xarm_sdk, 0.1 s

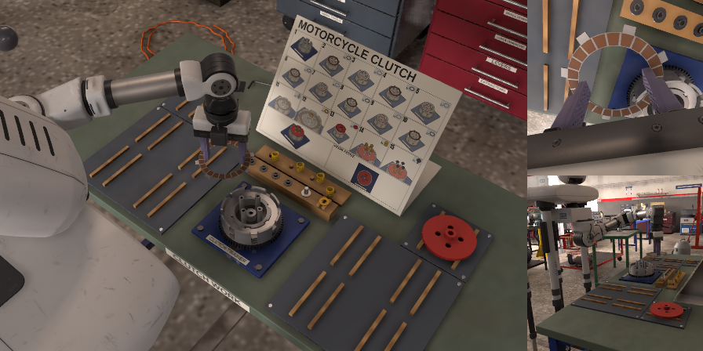R 648 112 110, 1 1 -100, 50 -87 0, 67. Base. Camera 34 -474 1026, 51 40 -76, 62 -79 0
arm.set_servo_cartesian([648.0, 111.7, 109.7, -179.7, -0.5, 29.7])
arm.set_gripper_position(514)
base.move(0.0, 0.0, 0.0)

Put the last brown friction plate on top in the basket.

arm.set_servo_cartesian([625.3, 59.1, 109.7, -180.1, 0.1, 28.2])
arm.set_gripper_position(541)
base.move(0.0, -0.1, 0.0)
